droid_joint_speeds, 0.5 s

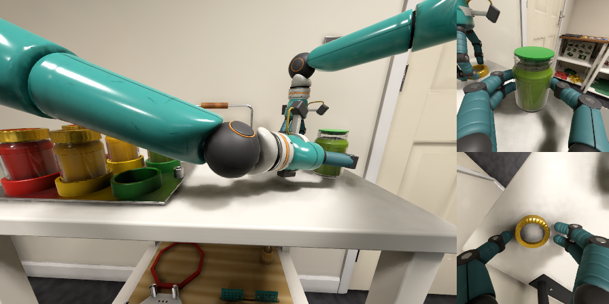R joints 105 82 -79 84 99 -82 -90, 572 -380 820, 0 1 -100, -44 90 1, 66, tips 0 -42 141, 12 41 142, -12 41 143. L joints 111 18 -98 96 146 29 29, 404 -321 845, 19 -97 -15, -98 -19 -1, 51, tips 0 33 144, 12 -35 146, -12 -35 146. Torso joints 356. Base. Camera 180 -29 927, 92 -31 -25, -32 -95 0

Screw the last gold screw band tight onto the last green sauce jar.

[-0.03, -0.01, 0.01, 0.00, -0.01, 0.02, 0.00, 0.52, 0.000, 0.008, -0.012, 0.000, -0.010, -0.015, 0.000, -0.010, -0.014, 0.00, 0.00, 0.00, 0.00, 0.00, 0.00, 0.00, 0.72, 0.000, 0.000, 0.000, 0.000, 0.000, 0.000, 0.000, 0.000, 0.000, 0.000, 0.000, 0.000, 0.000]
